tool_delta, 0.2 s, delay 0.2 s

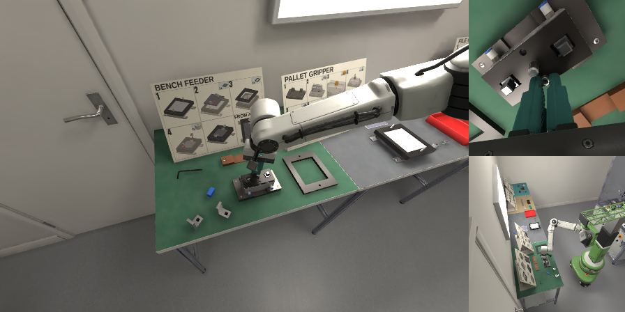R 77 503 355, 0 100 0, -99 0 17, 9. Base. Head -22 50. Camera 574, 0 77 64, 100 0 0

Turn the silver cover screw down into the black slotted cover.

R500497499500500550515 B500500500 E499499
